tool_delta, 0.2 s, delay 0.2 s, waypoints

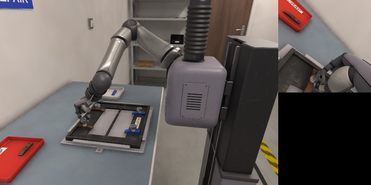R -227 408 669, 0 100 0, -91 0 42, 10, tips 12 23 104, 13 54 106, 6 38 53, -8 36 47. Base. Camera 458, 0 40 92, 100 0 0

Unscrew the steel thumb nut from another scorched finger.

R478477490500500523490t502516495i503482493m500500500r500499501 B500500500
